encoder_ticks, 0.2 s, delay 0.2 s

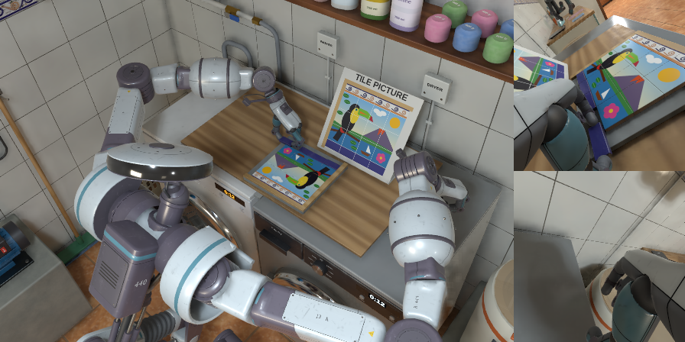R joints 148 77 -99 114 64 -90 73, 700 -496 145, 0 1 -100, 77 -64 -1, 37, tips 22 19 142, 23 98 144, 9 55 93. L joints 133 47 -99 97 121 -59 -47, 741 111 30, -1 0 -100, -3 100 0, 33, tips 22 -18 141, 25 -87 135, 9 -56 79. Torso joints 284. Base. Camera -248 -791 1314, 46 51 -73, 68 -73 -8
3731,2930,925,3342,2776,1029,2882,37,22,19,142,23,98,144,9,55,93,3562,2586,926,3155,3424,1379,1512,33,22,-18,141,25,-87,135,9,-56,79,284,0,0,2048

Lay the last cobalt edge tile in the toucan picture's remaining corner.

3732,2929,926,3342,2777,1027,2882,37,22,18,143,23,97,144,9,55,92,3570,2590,912,3164,3428,1389,1511,18,23,-29,139,26,-80,133,9,-55,79,283,0,0,2048
